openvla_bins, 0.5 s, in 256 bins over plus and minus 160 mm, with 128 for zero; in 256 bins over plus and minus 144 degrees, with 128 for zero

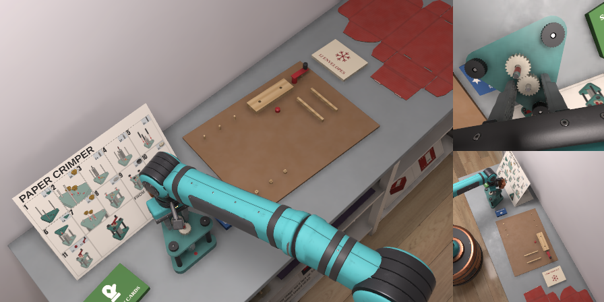R -129 180 1430, 7 57 82, -85 46 -24, 38. Camera 1403, -7 -57 -82

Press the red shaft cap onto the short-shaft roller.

128 106 103 128 128 128 86
